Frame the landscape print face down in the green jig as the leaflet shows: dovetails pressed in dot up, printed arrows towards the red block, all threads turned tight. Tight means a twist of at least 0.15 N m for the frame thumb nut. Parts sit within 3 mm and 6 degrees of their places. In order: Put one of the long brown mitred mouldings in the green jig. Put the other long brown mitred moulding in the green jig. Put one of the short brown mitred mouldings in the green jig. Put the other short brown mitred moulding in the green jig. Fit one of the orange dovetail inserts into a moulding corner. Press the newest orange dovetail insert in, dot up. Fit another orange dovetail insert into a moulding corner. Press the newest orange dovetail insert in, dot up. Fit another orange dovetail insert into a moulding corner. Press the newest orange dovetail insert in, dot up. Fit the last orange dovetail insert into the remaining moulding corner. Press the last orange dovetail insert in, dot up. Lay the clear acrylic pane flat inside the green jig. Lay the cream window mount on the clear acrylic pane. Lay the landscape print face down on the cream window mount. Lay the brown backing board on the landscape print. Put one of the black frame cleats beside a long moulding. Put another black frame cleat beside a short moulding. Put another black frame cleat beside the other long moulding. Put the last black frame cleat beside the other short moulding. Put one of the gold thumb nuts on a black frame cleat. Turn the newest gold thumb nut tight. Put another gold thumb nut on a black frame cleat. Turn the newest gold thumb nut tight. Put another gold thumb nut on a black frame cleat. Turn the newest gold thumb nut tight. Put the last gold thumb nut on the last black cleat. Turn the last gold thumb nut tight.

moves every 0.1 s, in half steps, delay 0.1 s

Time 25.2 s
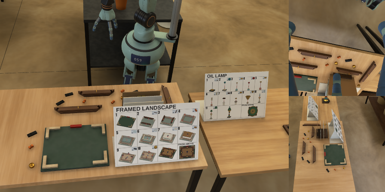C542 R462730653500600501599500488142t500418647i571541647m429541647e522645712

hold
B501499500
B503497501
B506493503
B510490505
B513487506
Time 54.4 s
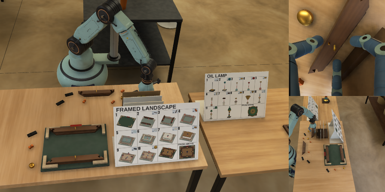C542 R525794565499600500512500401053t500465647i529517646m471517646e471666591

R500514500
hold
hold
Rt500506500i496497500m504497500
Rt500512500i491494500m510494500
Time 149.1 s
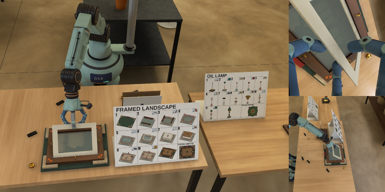C542 R437773491507589455423476441039t500472633i524514633m477514633e444673594

R494548528
R496548524
R497544517
R497538508
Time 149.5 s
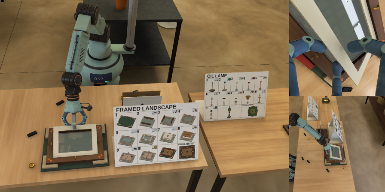C542 R436783498507589456423476441039t500472633i524514633m477514633e443673593

R499534504
R500528503
R500516506
R498504510
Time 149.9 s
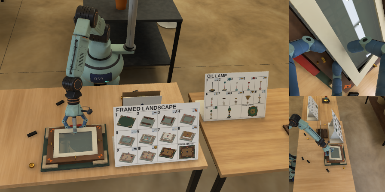C542 R435791499507589456423476441039t500472633i524514633m477514633e443676591

R497494514
R498486516
R498474510
R500468506
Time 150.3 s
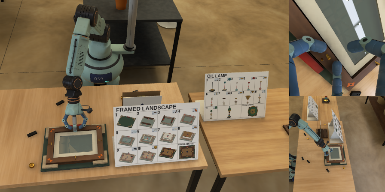C542 R435790502507589455423476441039t500472633i524514633m477514633e443674593

R500478503
hold
hold
hold
R511480503503500500500t500506500i496498500m505497500
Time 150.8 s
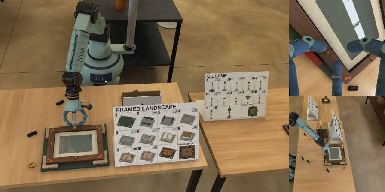C542 R435785502507589456423476441039t500472633i524514633m477514633e443672595

R527458507504500499500
R556448517508502500500i496498500
R586450528516502502500t500500499i498499499m502498499
R604448532518502502500t500505496i491495495m509495494
